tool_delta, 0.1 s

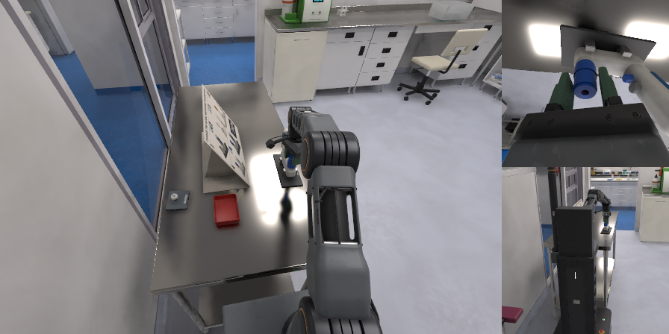R 165 604 651, 0 100 0, -44 0 90, 41. Base. Head -10 45. Camera 720, 0 71 71, 100 0 0

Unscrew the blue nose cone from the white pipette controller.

R500500500500500556500 B500500500
